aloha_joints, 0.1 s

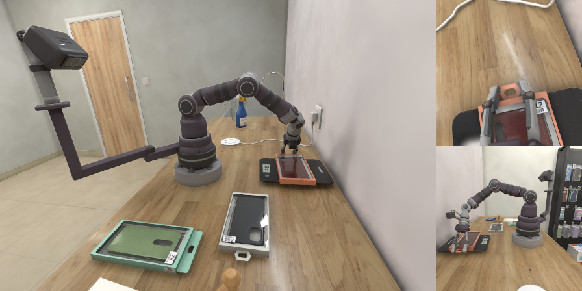R joints -33 67 15 72 -29 40 106, 151 314 948, -40 43 -81, 73 68 0, 31. Camera 573 -304 1260, -77 53 -35, 59 81 -7
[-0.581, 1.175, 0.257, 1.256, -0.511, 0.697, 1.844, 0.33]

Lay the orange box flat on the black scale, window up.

[-0.580, 1.178, 0.257, 1.253, -0.511, 0.699, 1.844, 0.50]
